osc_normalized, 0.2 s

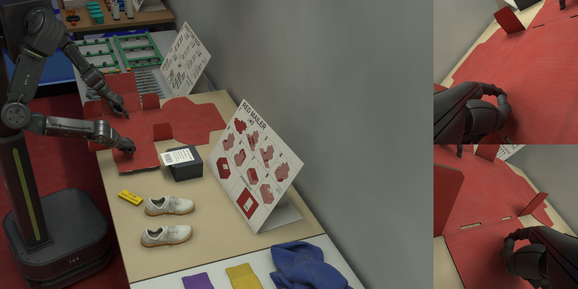R 246 -362 8, 2 0 -100, 99 14 2, 0, tips 28 66 79, 24 92 102, 5 34 54, -8 32 49, -18 31 46. L 345 -77 8, 1 -2 -100, -74 67 -2, 0, tips 28 -66 80, 24 -93 102, 4 -34 54, -8 -32 49, -18 -31 46. Base. Camera -369 -1810 1241, 47 64 -60, 82 -57 4

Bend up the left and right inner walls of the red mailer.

[0.022, 0.147, 0.000, -0.001, 0.005, -0.030, 1.00, 0.000, 0.000, 0.000, 0.000, 0.000, 0.000, 0.000, 0.000, 0.000, 0.000, 0.000, 0.000, 0.000, 0.000, 0.000, 0.063, 0.130, 0.001, 0.007, -0.009, -0.034, 1.00, 0.000, 0.000, 0.000, 0.000, 0.000, 0.000, 0.000, 0.000, 0.000, 0.000, 0.000, 0.000, 0.000, 0.000, 0.000, 0.000, 0.000, 0.000]
